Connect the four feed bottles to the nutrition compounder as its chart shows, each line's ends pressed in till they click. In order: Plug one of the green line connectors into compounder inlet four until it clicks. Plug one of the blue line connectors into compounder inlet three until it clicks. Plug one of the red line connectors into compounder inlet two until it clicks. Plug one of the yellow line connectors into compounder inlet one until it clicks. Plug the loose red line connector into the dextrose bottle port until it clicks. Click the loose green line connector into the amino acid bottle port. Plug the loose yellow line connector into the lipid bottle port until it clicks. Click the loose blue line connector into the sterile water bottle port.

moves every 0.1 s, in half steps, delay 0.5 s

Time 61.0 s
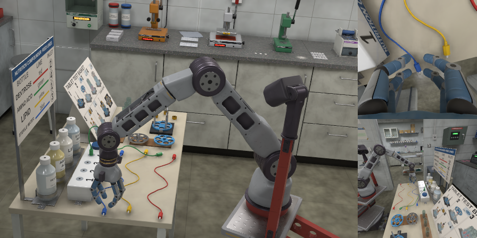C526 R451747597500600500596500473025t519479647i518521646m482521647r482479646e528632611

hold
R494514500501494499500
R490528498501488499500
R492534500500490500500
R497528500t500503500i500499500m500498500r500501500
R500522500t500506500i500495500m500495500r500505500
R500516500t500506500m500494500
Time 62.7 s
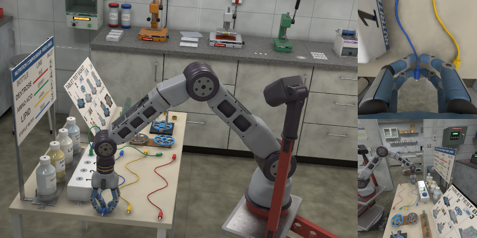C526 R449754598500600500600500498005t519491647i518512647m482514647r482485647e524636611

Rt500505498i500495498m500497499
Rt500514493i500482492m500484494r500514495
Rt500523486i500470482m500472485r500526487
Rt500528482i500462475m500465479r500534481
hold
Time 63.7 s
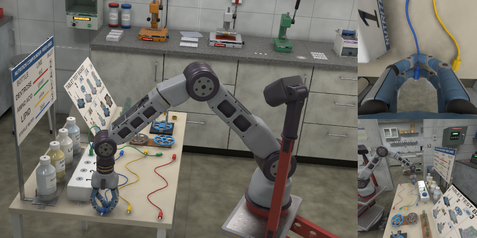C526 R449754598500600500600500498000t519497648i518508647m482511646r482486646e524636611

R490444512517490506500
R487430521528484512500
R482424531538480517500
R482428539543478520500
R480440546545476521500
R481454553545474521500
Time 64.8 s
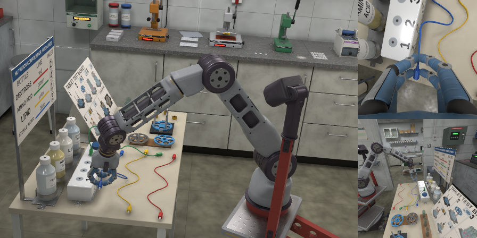C526 R443731609478591535596514523000t519498647i518508647m482511646r482486646e535627608

R491486563545474521500
R491486563546476520500
R488490563546476520500
R484496559545474521500
R476508550543474520500
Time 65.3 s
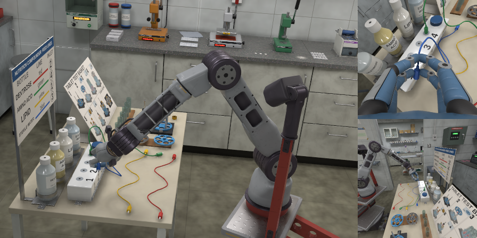C526 R439723627452564560585516550000t519498647i518508647m482511646r482486646e539624608

R466520540543474520500
R461530531540476520500
R464536523532480517500
R476534512521486511500
R490524507511494506500
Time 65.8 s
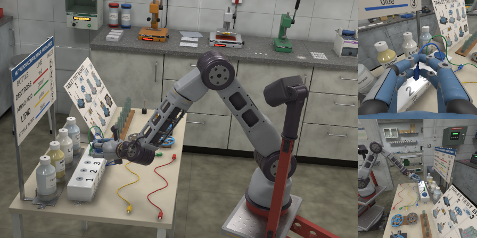C526 R434719644429527565568505573000t519498647i518508647m482511646r482486646e535626612

R499514501
hold
R500502500
hold
hold
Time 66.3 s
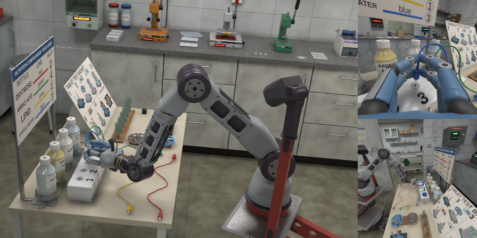C526 R426726649417499555555491583000t519498647i518508647m482511646r482486646e519640618

hold
R500506500
R499512499
R499512499
R499510499
R500512500
R500512500
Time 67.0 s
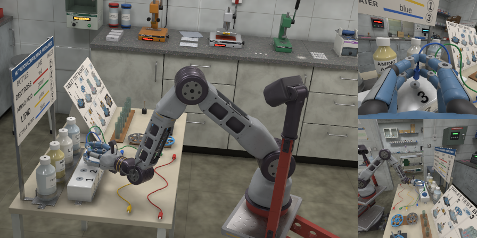C526 R426727649417498555555490583000t519498647i518508647m482511646r482486646e517643618

R500512500
R500514500
R500512500
hold
hold
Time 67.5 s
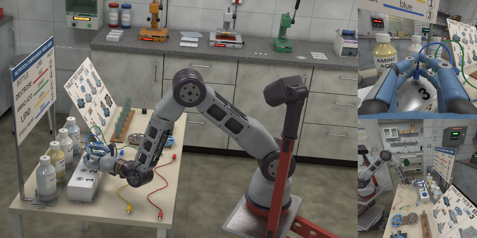C526 R425730649417498555555490583000t519498647i518508647m482511646r482486646e515645618

R500514500
R500520500
R500524500
R501526501
R501520501
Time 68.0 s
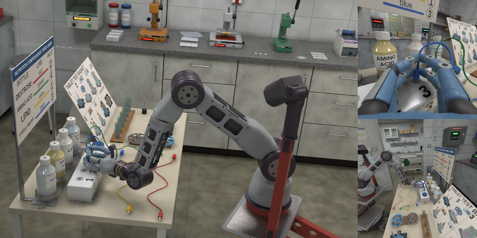C526 R425732649417498555555491583000t519498647i518508647m482511646r482486646e514646617

hold
hold
R500510503t499522486i500467479m500470483r500529484
R500502503t499506494i500484490m500485492r500516493
R500500503t499488499i500505498m500503500r500499500
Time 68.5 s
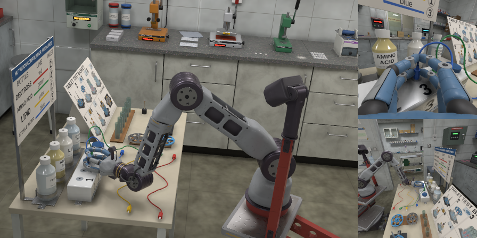C526 R425733649417497555555491583000t519498647i518508647m482511646r482486646e513648617

Rt500482500i500513500m500510501r500493501
Rt500481500i500516501m500511501r500493501
Rt500489501i500511502r500493501
Rt500497500i500504500m500503500r500497500
Rr500499500
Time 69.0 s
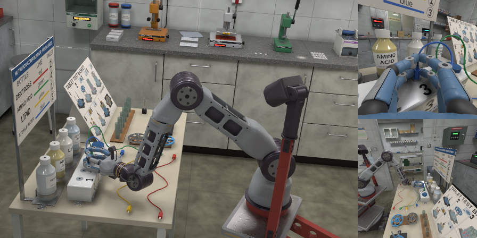C526 R425733649417498555555490583000t519498647i518508647m482511646r482486646e513647617

R501498499m500499500r500501500
R510496493t500501500
R522494485499500499500
R538482473490506495500
R552468465480512491500
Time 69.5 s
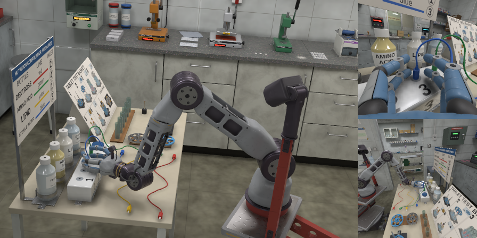C526 R425733649417498555555490583027t519478647i518521647m482522647r482478647e513647618

R564460457468520486500
R568462453458526482500
R572472446455528479500
R574488444455528479500
R574498441454528480500
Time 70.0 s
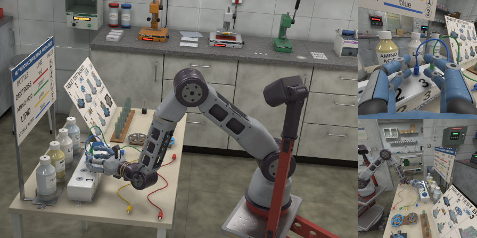C526 R431730645418503557557493582026t519479646i518521646m482521647r482479647e516643615

R574502441454528480500
R575504443455526479500
R574506444454526477500
R574508444453528479500
R574508441454528480500
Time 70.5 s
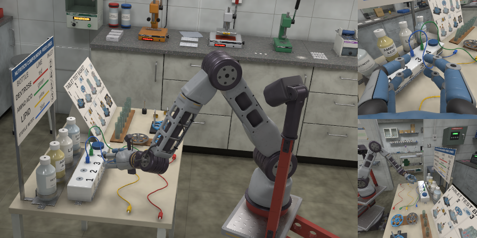C526 R451725632436539566574510566026t519479646i518521646m482521647r482479647e539624607

R575508443454526480500
R577510444453526479500
R578512446453526479500
R575514446454526477500
R566526454454528477500
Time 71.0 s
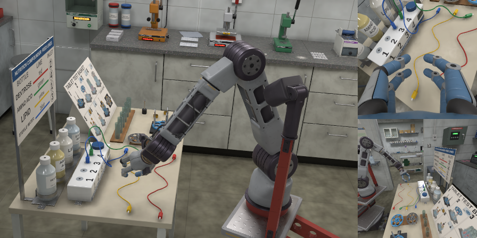C526 R472728617461574555590518540026t519479646i518521646m482521647r482479647e556615607

R553542466455526479500
R532558484461522482500
R511568495468518486500
R501556501482510492500
R501530501494504497500
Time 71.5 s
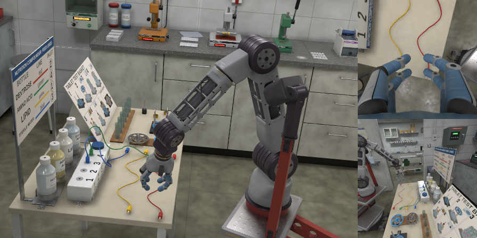C526 R493731601486596525599511511026t519479646i518521646m482521647r482479647e567610611

R501512501
hold
R500500500
hold
hold
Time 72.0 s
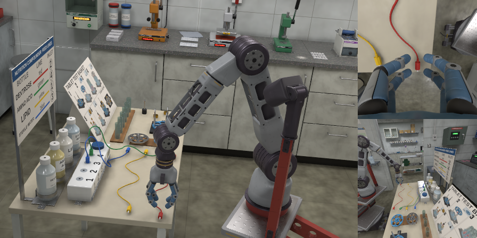C526 R499745597500600500600500494026t519479646i518521646m482521647r482479647e560612613

hold
R500516500499504499500
R500532503497508500500
R500536503
R500528500t500501500i500499500m500498500r500502500
R500520500t500505500i500495500m500495500r500505500
R500514500m500495500r500505500
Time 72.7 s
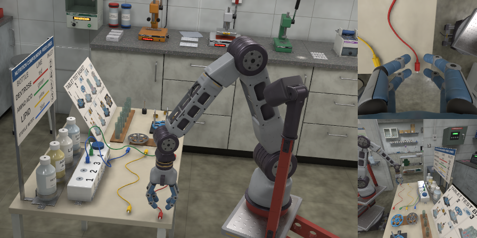C526 R499746597500600500600500494026t519479646i518521646m482521647r482479647e559613613

R500508500t500505500i500495500m500495500r500505500
Rt500505500i500495500m500495500r500505500
Rt500505500i500495500m500495500r500505500
Rt500505500i500495500m500495500r500505500
Rt500505500i500495500m500500499r500500499
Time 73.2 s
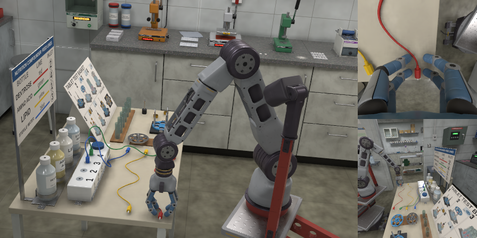C526 R499754597500600499600500490020t519482646i518519646m482519647r482481647e553615612

Rt500505500i500495500m500500499r500500499
Rt500505500i500495500
Rt500505500i500495500
Rt500505500i500495500
Rt500506499i500494499
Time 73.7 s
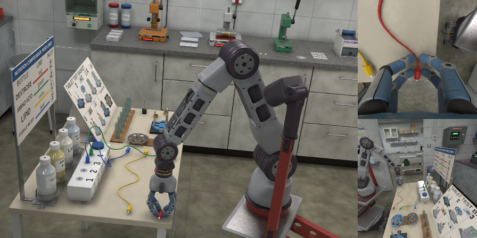C526 R499754597500600499600500490006t519489647i518511647m482515647r482486647e553616612

R500504500t500506499i500493499
Rt500504498i500496498m500498499r500502499
Rt500513493i500483491m500485494r500515494
R500506500500500500500t500521487i500470482m500472486r500527486
R500504500t500527483i500463475m500466480r500534480
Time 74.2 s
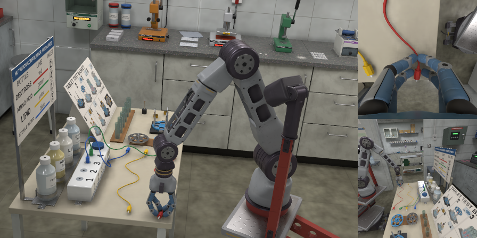C526 R499754597500600499600500490000t519494648i518508648m482516647r482485647e553616612

Rt500524485i500464476m500467481
Rr500533481
hold
R500494500
R500482500
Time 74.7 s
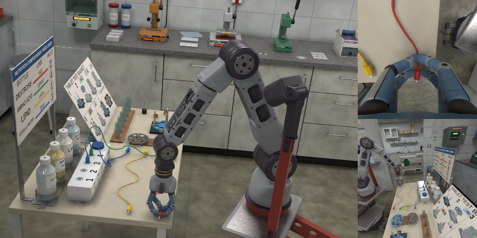C526 R499755597500600500600500490000t519497646i518506647m482513646r482487646e552616612

R490462504506496503500
R477444511517492506500
R464430517527484511500
R453424523536480515500
R441428528541478517500
R435440531542476518500
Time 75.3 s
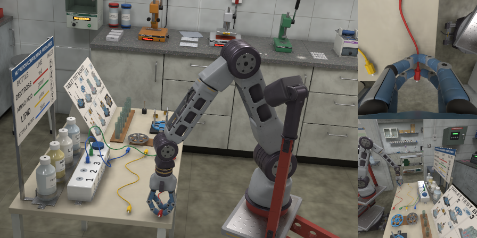C526 R499752597500600500600500491000t519497646i518507647m482513645r482487645e554615612

R432458536543476517500
R431470540545476518500
R429478542543476520500
R429480539542476518500
R431484540542476518500
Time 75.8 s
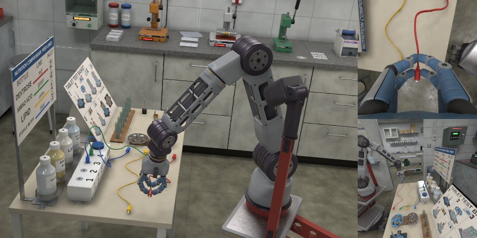C526 R487734604486595527599512509000t519497646i518507647m482513645r482487645e562612611

R431486540545476518500
R432486539543476520500
R432486539543476520500
R434488540542476518500
R435492539542476518500
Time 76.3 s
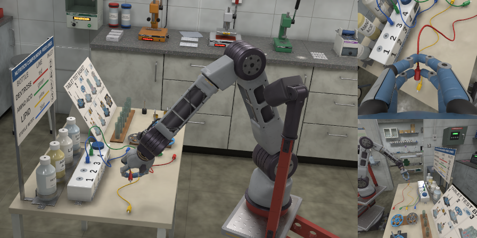C526 R467725615463575555591519536000t519497646i518507647m482513645r482487645e557614607

R437496538543476520500
R435504533545474518500
R431516526543474517500
R431526521542474518500
R439534517538478517500
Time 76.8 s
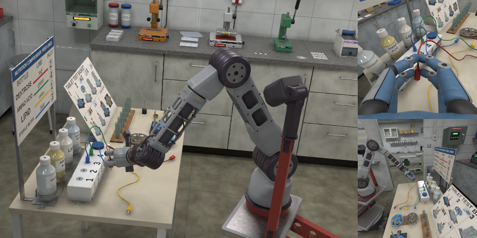C526 R449720626439543567578514561000t519497646i518507647m482513645r482487645e545621604

R452538513529482514500
R470532506520488509500
R487524504
R497512500
hold
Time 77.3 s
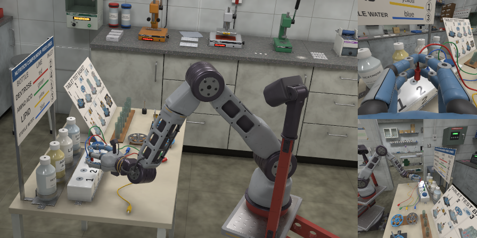C526 R430721633421506561561498579000t519497646i518507647m482513645r482487645e527634606

hold
hold
hold
R500506500
R501512499
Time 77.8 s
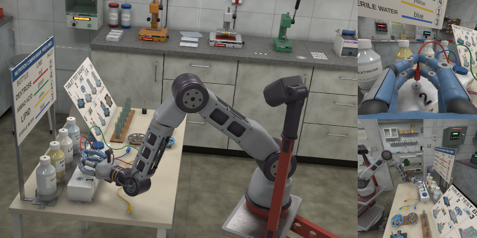C526 R424727634417495555555492583000t519497646i518507647m482513645r482487645e516645607

R501514499
R500510500
R500510500
R500512500
R500514500
R500514500
R501512501
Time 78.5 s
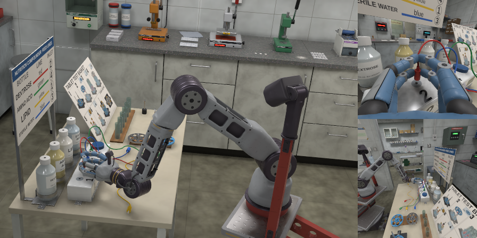C526 R424729634417495555555492583000t519497646i518507647m482513645r482487645e515647607

hold
hold
R501512501
R503518500
R503524500
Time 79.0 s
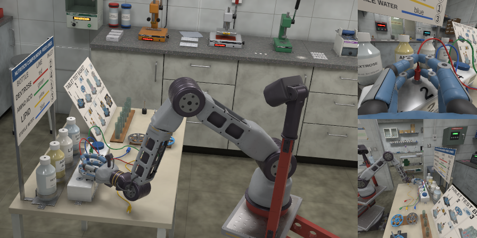C526 R424731634417494555556492583000t519497646i518507647m482513645r482487645e513649607

R501526501
hold
R501518501t499524485
hold
hold
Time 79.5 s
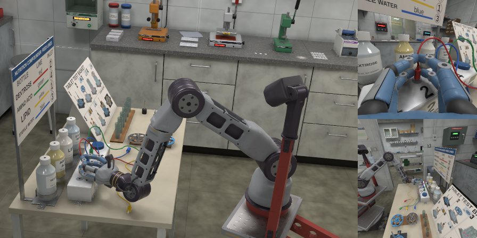C526 R424732634417494555556492583000t519497646i518507647m482513645r482487645e513650607

R501510501t500520487i500468479m500471484r500530484
R501502501t500506495i500485491m500484493r500516493
R501500501t500488499i500506498m500502499r500498499
Rt500484501i500515500m500508501r500492501
Rt500484501i500515501m500509501r500492501
R500500500t500491501m500508501r500492501
Rm500503500r500496500
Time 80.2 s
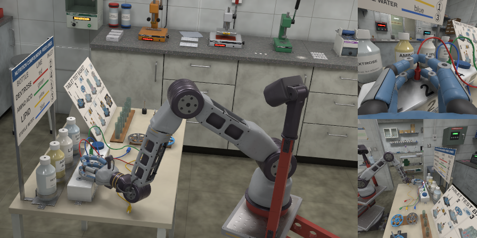C526 R424733634417494555555492583000t519497646i518507647m482513645r482487646e512650607

Rr500499500
Rm500499500r500501500
R509498495
R520494486r500501500
R533486477490506495500
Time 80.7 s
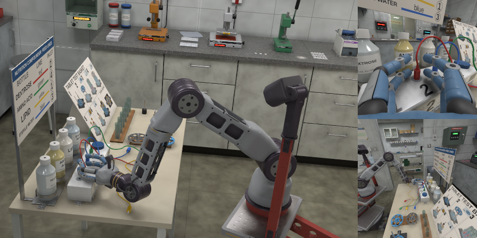C526 R424733634417495555555492583025t519479646i518520646m482522646r482478647e513650607

R542476472478512491500
R546462470465520483500
R546460470455528479500
R549468465448530477500
R551484463447530476500
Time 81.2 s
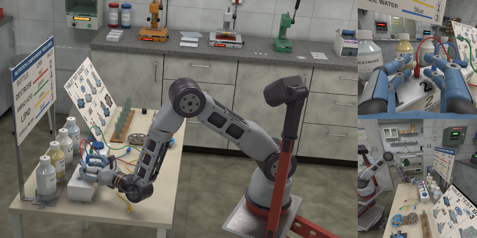C526 R427732632417495556556492583026t519479646i518521647m482521646r482478646e514649606

R552494462447530476500
R552502462447530476500
R552508462447530476500
R553510463447530476500
R553512463447530476500
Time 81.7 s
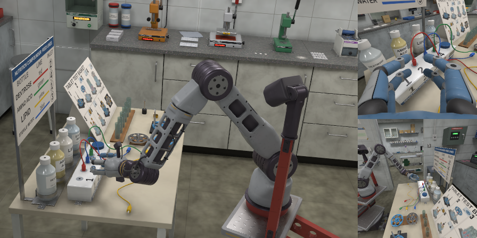C526 R441725624432531567572510568026t519479646i518521647m482521646r482479646e532631601

R555514465447530476500
R553518466447528476500
R549524470447528476500
R539538480446530474500
R527552491448528474500
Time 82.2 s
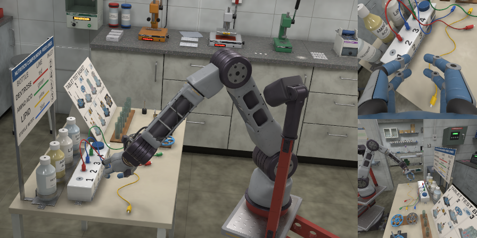C526 R456728613461573555590519538026t519479646i518521647m482521646r482479646e546621603

R513560499457524480500
R504560504467518485500
R501546507480510491500
R501526504
R501510501
